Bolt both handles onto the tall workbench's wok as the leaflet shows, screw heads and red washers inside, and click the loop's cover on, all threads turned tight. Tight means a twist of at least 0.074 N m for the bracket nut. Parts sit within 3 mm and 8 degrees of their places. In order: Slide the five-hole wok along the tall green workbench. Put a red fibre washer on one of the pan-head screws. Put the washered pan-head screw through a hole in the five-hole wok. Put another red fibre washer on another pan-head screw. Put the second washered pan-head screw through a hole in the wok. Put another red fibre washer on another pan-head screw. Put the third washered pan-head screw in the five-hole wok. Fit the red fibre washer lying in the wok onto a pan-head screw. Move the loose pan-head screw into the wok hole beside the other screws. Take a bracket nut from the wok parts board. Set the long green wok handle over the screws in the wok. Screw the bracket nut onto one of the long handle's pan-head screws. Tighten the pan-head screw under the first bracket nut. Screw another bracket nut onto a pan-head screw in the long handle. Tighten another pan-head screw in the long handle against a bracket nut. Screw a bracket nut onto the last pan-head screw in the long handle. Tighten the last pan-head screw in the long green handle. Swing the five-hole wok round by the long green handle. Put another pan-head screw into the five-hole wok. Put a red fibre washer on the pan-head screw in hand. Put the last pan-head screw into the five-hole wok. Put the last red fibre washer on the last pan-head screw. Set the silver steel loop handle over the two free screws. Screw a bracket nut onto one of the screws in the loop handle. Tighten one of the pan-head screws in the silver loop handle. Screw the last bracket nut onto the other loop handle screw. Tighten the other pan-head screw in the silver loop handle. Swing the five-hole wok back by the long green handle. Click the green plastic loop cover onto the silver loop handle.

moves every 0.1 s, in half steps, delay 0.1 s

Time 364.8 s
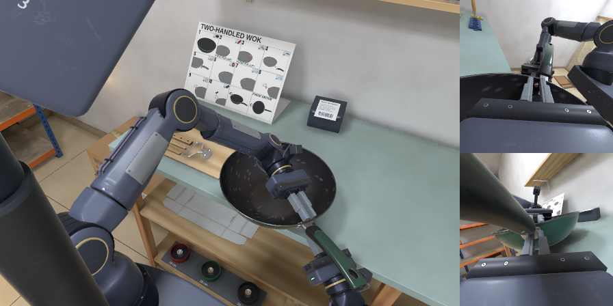C542 R545667369465472589590515540007e591642254 L546663370542522412418469453013e464601398

L502502502460462595500
L500502502462462594497
L498506502462462596500
L498504502463464590500
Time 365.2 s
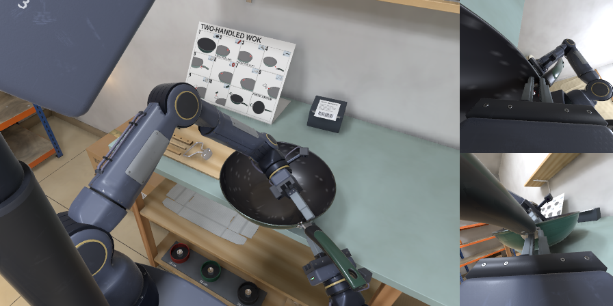C542 R545666369465472589590515540007e591642254 L547663371548529417470417454011e466594394

L498502500476476557500
hold
L496498501499498504500
L496498501500500500500
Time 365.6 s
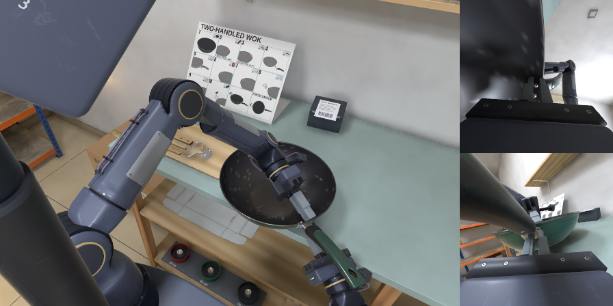C542 R545666369465472589590515540007e591642254 L547664371549535420515406469011e468590390

L498498498
hold
L497500496
L497500496
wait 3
L499500496500500500495
hold
hold
